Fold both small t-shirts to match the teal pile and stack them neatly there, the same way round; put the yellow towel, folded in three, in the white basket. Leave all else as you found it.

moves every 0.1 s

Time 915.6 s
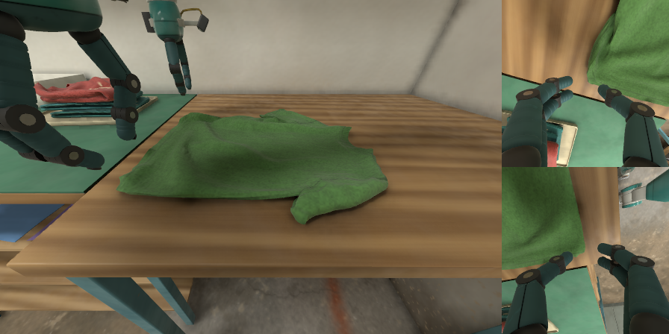C536 R464517288495600503481502402037t500473645i512526646m488526647e540450298 L459517361501600505524505403037t500528646i512473647m488474647e416460296 E500536

R538480505498503501500e540487505 L486485491502496498500
R544483506e545487503 L484487490501496498500
R547485506499502500500e549490501 L483488489501496498500
R548488506498503500500e550493498 L483491489502496497500
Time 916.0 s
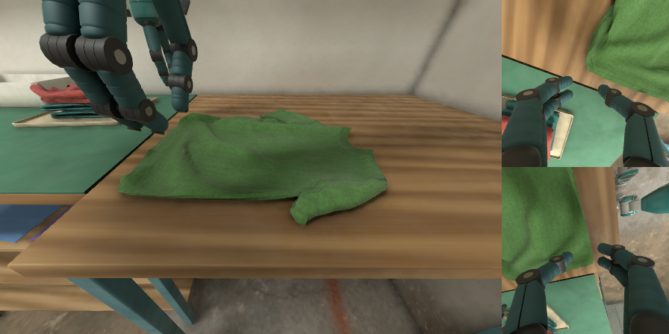C536 R482509290494600501477500403037t500473645i512526646m488526647e559445299 L452512357504600508530507405037t500528646i512473647m488474647e406458292 E500536

R547491506498503500500 L484492491502496497500
R543493505499502500500 L486492492501496498500
R541495504500502499500 L488494493500496499500
R539495504501501497500 L489494494500497499500
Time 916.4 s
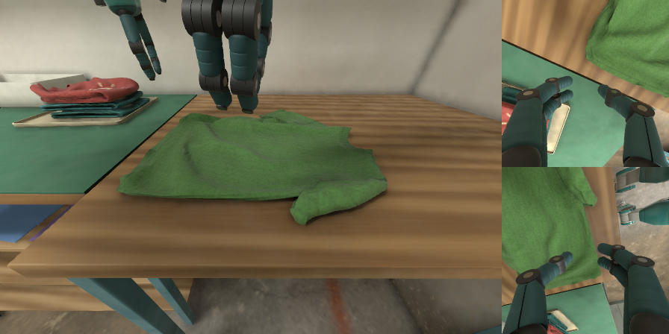C536 R501506292494600500474498404037t500473645i512526646m488526647e579444296 L446508354507599511536508407037t500528646i512473647m488474647e398457287 E500536

R539496504501501496500 L489495494499497498500
R539497504501501496500 L489495494499497498500
R539497504501501496500 L489495495500496499500
R539496504501501497500e531494483 L490495494500496499500
